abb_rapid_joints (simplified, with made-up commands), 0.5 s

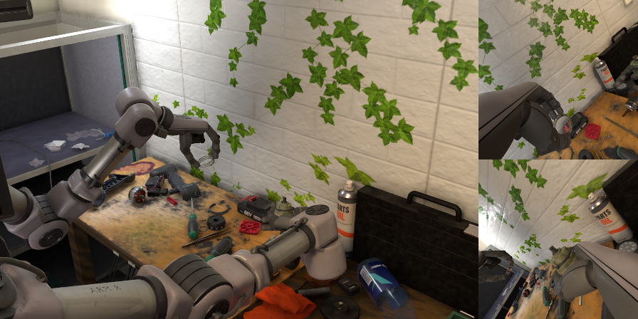R joints 53 -19 35 66 -66 7, 621 177 853, -47 87 -15, 88 44 -15, 3, tips 28 65 99, 26 105 125, 5 60 123, -11 54 122, -40 102 103. L joints 23 28 115 24 -82 14, 582 379 933, 28 -3 -96, -96 -3 -28, 35, tips 15 -21 124, 23 -71 125, 5 -71 125, -12 -42 56, -28 -39 51. Torso joints 328. Base. Camera 97 -654 1462, 44 79 -43, 86 -50 -3
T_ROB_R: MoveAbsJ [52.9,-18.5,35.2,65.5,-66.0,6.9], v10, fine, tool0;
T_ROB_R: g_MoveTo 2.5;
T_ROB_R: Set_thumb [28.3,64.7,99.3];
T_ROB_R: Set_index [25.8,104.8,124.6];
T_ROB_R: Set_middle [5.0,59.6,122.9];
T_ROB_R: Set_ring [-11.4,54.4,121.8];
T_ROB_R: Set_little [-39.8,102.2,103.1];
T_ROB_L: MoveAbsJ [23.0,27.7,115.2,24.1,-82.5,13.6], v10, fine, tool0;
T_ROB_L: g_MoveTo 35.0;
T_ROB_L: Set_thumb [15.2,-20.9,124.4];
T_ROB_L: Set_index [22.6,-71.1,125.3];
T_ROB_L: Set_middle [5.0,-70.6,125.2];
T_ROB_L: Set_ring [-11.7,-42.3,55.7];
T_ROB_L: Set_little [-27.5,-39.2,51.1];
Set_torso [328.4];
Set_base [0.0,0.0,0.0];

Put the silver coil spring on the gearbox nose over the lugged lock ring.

T_ROB_R: MoveAbsJ [52.8,-18.6,35.5,65.2,-66.1,7.1], v10, fine, tool0;
T_ROB_R: g_MoveTo 0.0;
T_ROB_R: Set_thumb [28.6,83.8,73.7];
T_ROB_R: Set_index [25.9,104.4,124.4];
T_ROB_R: Set_middle [5.0,52.2,119.9];
T_ROB_R: Set_ring [-11.4,54.3,121.8];
T_ROB_R: Set_little [-39.7,101.7,103.7];
T_ROB_L: MoveAbsJ [39.1,8.3,105.0,16.8,-93.8,2.7], v300, fine, tool0;
T_ROB_L: g_MoveTo 20.0;
T_ROB_L: Set_thumb [16.2,-32.9,122.3];
T_ROB_L: Set_index [22.7,-65.5,124.3];
T_ROB_L: Set_middle [5.0,-64.0,123.2];
T_ROB_L: Set_ring [-11.6,-42.3,55.6];
T_ROB_L: Set_little [-27.3,-39.3,51.0];
